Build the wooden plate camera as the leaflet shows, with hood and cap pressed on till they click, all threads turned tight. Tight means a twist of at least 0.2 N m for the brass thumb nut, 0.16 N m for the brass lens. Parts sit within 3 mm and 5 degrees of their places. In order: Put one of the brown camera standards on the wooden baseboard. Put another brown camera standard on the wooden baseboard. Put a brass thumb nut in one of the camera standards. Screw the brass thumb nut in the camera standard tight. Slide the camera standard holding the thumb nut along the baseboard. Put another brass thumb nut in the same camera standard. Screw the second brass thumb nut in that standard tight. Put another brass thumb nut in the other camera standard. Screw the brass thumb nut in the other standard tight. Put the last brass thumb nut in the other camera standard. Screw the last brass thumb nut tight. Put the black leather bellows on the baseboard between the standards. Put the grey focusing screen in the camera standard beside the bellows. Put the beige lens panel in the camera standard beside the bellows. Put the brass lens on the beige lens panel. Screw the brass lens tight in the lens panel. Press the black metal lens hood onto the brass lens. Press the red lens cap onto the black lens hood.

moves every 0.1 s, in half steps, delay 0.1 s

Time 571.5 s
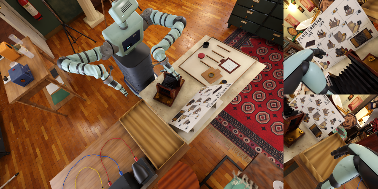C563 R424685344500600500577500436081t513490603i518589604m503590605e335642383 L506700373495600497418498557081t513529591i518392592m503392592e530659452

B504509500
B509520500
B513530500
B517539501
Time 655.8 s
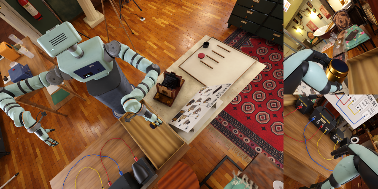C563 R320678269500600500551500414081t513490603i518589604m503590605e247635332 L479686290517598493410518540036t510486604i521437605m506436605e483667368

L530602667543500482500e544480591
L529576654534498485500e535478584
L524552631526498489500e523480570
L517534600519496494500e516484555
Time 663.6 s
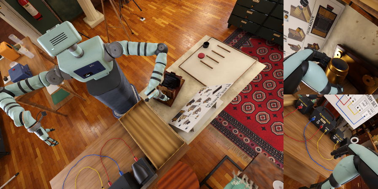C563 R320678269500600500551500414081t513490603i518589604m503590605e247635331 L492732348498583555417468546045t510490604i521434606m506432605e496664402

L490496507456504445500t502501500i499498500m500497500
L494498505472502467500t501499500m500502500
L498498503491500488500t501498500
hold
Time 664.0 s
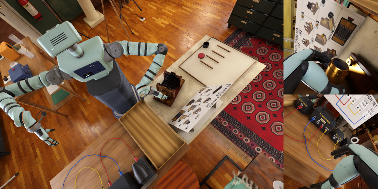C563 R320678269500600500551500414081t513490603i518589604m503590605e247636331 L491732348534590527415517550054t512494604i520428606m506427605e495667405

Lm500501500
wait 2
Lt500494500i500504499m500505500
hold
Lt500494500i500505500m500505500
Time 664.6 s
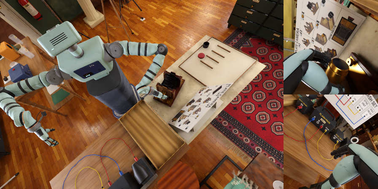C563 R320678269500600500551500414081t513490603i518589604m503590605e247635331 L491732348535589528415517550051t513493604i520429606m506428605e495668405

Lt500496500i500505500m500505500
Lt500492499m500504499
Lt502476495i499511499m499511497
Lt504462487i498518496m499518494
hold
L502498501504500508500t503466488i498518496
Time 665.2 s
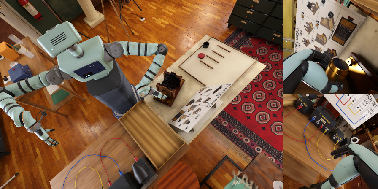C563 R320678269500600500551500414081t513490603i518589604m503590605e247636331 L491732348535589528415517550038t513485604i520435605m505435605e495668405

L506498499515500524500t503471491i499515497m500515496
L508498499526500539500t502477494i500512498m500512497
L510500497534500555500t501483497i500509499m500509499
L510500497538500563500t501488498i499507499m500506499
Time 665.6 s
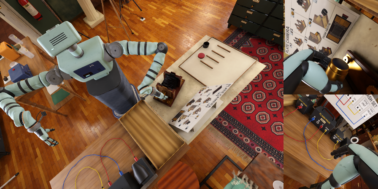C563 R320678269500600500551500414081t513490603i518589604m503590605e247636331 L491732348520590538414497551037t513485604i520435605m506435605e496664405

L508502496536500565500t500491498i499505499m500505499
L508504496536500565500t500493499i499504500m500504500
L507504498538500563500t500491499i500504500
L506504499538500563500t501486498i500506499m500506499
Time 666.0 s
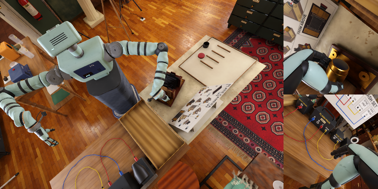C563 R320678269500600500551500414081t513490603i518589604m503590605e247636331 L492732348478575562428444542039t513487604i520435605m506435605e496663401

L506506499538500563500t501480496i500509499m499509498
L503508500534500561500
L502506501532500554500m500508498
L502504501524502538500t500482497i499508499
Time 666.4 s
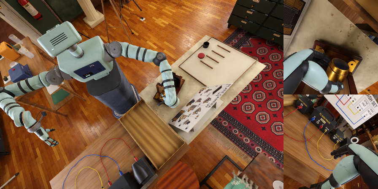C563 R320678269500600500551500414081t513490603i518589604m503590605e247635331 L493733347450537578465409521038t513486604i520436605m505436605e491670387

L499500502511502518500t500484497m500506498
Lt500485498i499507499m500506499
Lt500486498i499506499m500505499
Lt499487498
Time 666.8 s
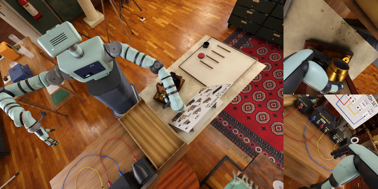C563 R320678269500600500551500414081t513490603i518589604m503590605e247635332 L493733347445518582483402511038t513486605i520435606m505435605e486674377

L498496503494500488500t500493499i500503499m500503499
L498494503483500470500t500500499i500501500m500501500
L496490505470500450500t501501500i500499500m500499500e537472578
L495486506458500433500t501501500i500498500m500498500e536466592
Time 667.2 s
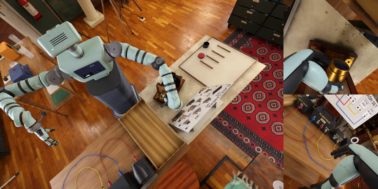C563 R320678269500600500551500414081t513490603i518589604m503590605e247635331 L493733347450534580468407519041t513488604i520435605m505435605e490671383

L494486508452498424500t501501500i500497500m500497500
L490488507452500424500t500502500i500497500m500497500
L488490506453500422500t500504500i500495500m500496500
L488492506453500422500
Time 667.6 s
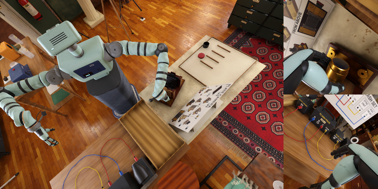C563 R320678269500600500551500414081t513490603i518589604m503590605e247635331 L492732348483579559425451544046t513490604i520432605m505432605e496663401

L488494506454502428500i500498500
L490498507458502433500t500501500m500499500
L491498506470500450500
L496498502485500476500
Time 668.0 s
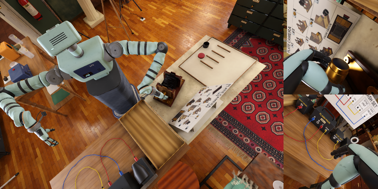C563 R320678269500600500551500414081t513490603i518589604m503590605e247636331 L491732348529590531414511551051t513493604i520429605m505429605e496664405

hold
hold
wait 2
Lt499496500i500503500m500503500
Lt499494500i500505500m500505500
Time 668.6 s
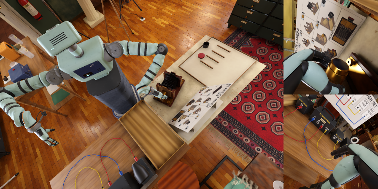C563 R320678269500600500551500414081t513490603i518589604m503590605e247635331 L491732348535590528415517550052t513493604i520429605m505429605e495667405

Lm500505500
Lt500495500i500505500m500505500
Lt501500500i500501500m500501500
Lt501484498i500507499m500507498
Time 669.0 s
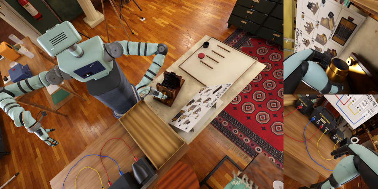C563 R320678269500600500551500414081t513490603i518589604m503590605e247635331 L491732348535589528415517550042t512488604i520434605m505434605e495667405

Lt503468491i499515497m499515495
Lt504461485i498519495m499519493
L499496502502500501500t503466489i498516497m499516495
L503496500511500516500t502470490
L506496499520500533500t501475494i499514498m500513497
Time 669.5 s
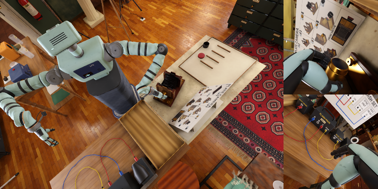C563 R320678269500600500551500414081t513490603i518589604m503590605e247635331 L491732348533590530415515551037t513485604i519435605m505435605e495667405

L507498498530500547500t501482496i500510498m500510498
L508498496536500559500t500487498i500508499m500508499
L510498497536500565500t500490498i500506499m500506499
L508500496538500566500t500493499i500504500m500505500
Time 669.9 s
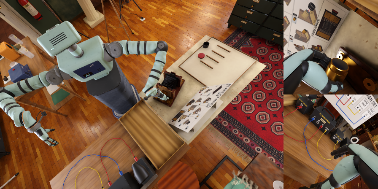C563 R320678269500600500551500414081t513490603i518589604m503590605e247635331 L492732348499586551418470549038t513486605i520435605m505435605e496661405

L508502496539500564500t499493499m500504499
L507502498538500563500t500490499i499505499m500505499
L507504498536500562500t500486498i499507499m500507498
L504506498536500562500t500484497m500508498
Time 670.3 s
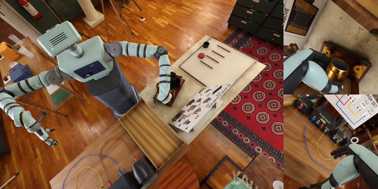C563 R320678269500600500551500414081t513490603i518589604m503590605e247635331 L492732348462558572445423532039t513487605i520436605m505435605e495664397

L503506500534500558500t500483497i499508499
L503504500530500550500
L500502500517500528500
L499498502
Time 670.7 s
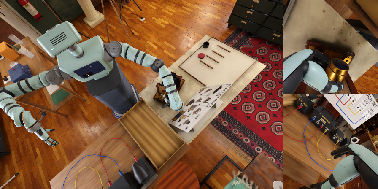C563 R320678269500600500551500414081t513490603i518589604m503590605e247635331 L493733347446522581479403513038t513487604i520436605m505435605e488672379

hold
Lt500485498i500507499
L499496502500500497500t500489498i500505499m500506499
L498494503490500480500t500496500i500502500m500502500
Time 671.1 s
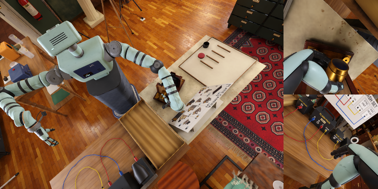C563 R320678269500600500551500414081t513490603i518589604m503590605e247635331 L493733347445519581482402511038t513487605i520436605m505436605e487673377

L498490503476500459500t500501500i499500500m500499500e537476568
L495488506464500441500t500501500i500499500m500499500
L494486508456500429500t500501500i500498500m500498500
L492486507452500424500t500502500i500497500m500498500
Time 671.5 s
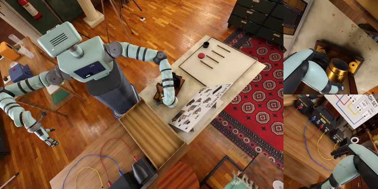C563 R320678269500600500551500414081t513490603i518589604m503590605e247635332 L493733348459552575450419529042t512489605i520434606m505434605e493668390

L490488507452500424500t500505500i500494500m500495500
L488492506452500424500t500504500
L488494506452500424500i500497500
L490496507457500430500
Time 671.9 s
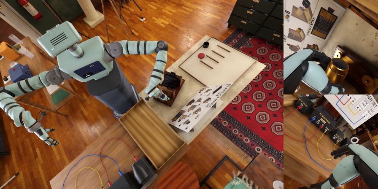C563 R320678269500600500551500414081t513490603i518589604m503590605e247636331 L492732348502588548417475549051t512493605i520429606m505429605e496660404

L491498506463500440500
L494500505478500463500
Lt500499500
hold
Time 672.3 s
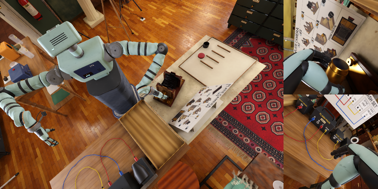C563 R320678269500600500551500414081t513490603i518589604m503590605e247636331 L491732348534590528415517550052t512493605i520428606m505429605e496665404

L500498500501502498500
hold
hold
Lt500498500i500502500m500503500
Lt500495500i500504500m500505500
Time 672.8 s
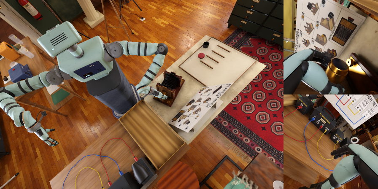C563 R320678269500600500551500414081t513490603i518589604m503590605e247636331 L491732348535589528415517551051t512492605i520428606m505429605e496665404

Lm500505500
Lt500496500i500504500m500505500
Lt500496500i500505500m500504500
Lt501494499i500503499m500504499
Lt502477495i499510498m500511497
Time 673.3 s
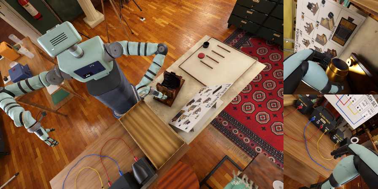C563 R320678269500600500551500414081t513490603i518589604m503590605e247636331 L491732348535589528415517551041t512488605i520434606m505434606e496665404

Lt504464487i499517496m499518493
L500496503502498501500t503465488m499517494
L502496501511498516500t503468490m499518495
L504496498520500533500t502473493i498514498m500515496
L507498498528500549500t501479495i499511499m500512497
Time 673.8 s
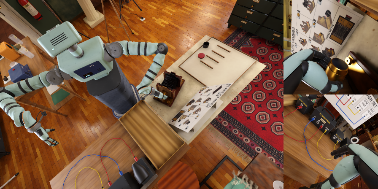C563 R320678269500600500551500414081t513490603i518589604m503590605e247636331 L492732348527590534414507551037t513485604i520435605m505435605e496664404

L510498497534500558500t501484497i499507499m500509498
L510498497538500563500t501488498i499505499m500507499
L510500497536500565500t500491499i499504500m500506499
L508502496536500565500t500493499i500503500m500505499
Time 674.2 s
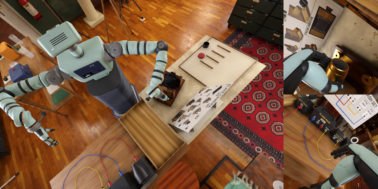C563 R320678269500600500551500414081t513490603i518589604m503590605e247636331 L492732348493584554420463547038t513486605i520435605m506435605e496660403

L507504498538500563500t500492499
L506504499539500562500t500488498i500505499m500506499
L504504498539500562500t500485497i499506499m500507498
L504506498534502558500t500484497i499507499m499508498
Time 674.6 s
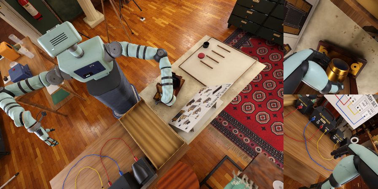C563 R320678269500600500551500414081t513490603i518589604m503590605e247635331 L493732348455547576455415526039t513487605i520435605m506435605e494665393

L503504500528500549500t500484497m499509498
L500502500517500528500t500483497
L499498502
hold
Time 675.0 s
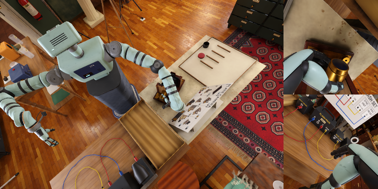C563 R320678269500600500551500414081t513490603i518589604m503590605e247635331 L493733347445519582483402511038t513486604i520435605m505436605e487673377

Lt500484497
L499496502498500496500t500489498i500505499m500506498
L499494502490500480500t500496500i500502500m500502500
L498492503477500460500t500501500i500499500m500499500e532476564
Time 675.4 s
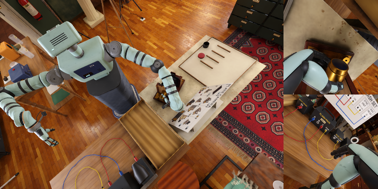C563 R320678269500600500551500414081t513490603i518589604m503590605e247635332 L493733347446522581480403512039t513487604i520435605m505435605e487672378

L496488505464500441500e537466588
L495486506454498428500t501501500i500498500m500498500
L492486507452500424500t501501500i500497500m500497500
L490488507453500422500t500505500i500495500m500495500
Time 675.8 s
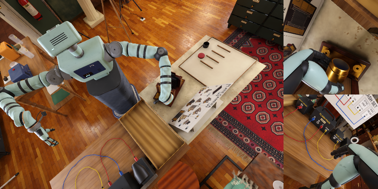C563 R320678269500600500551500414081t513490603i518589604m503590605e247635332 L493732348467565569438430536043t513489605i520433605m505433606e495665395

L490492507452500424500t500504500
L488496509454502425500
L487496508456500429500t500501500
L491496506461500438500
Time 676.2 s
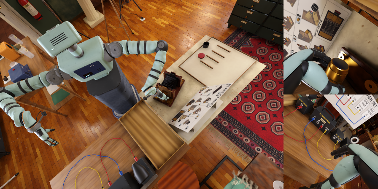C563 R320678269500600500551500414081t513490603i518589604m503590605e247636331 L492732348508589545415483550051t513493605i520429605m505429606e496660405

L495498504478500463500
hold
L500498500
hold
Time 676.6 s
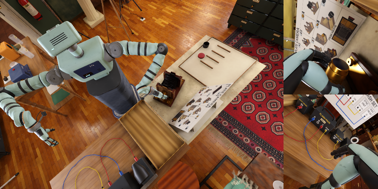C563 R320678269500600500551500414081t513490603i518589604m503590605e247636331 L491732348534590528415517550052t513493605i520429605m505429605e496665404

Lt500497500i500503500m500503500
Lt500495500i500505500m500505500
Lt500495500m500505500
Lt500495500i500505500m500505500
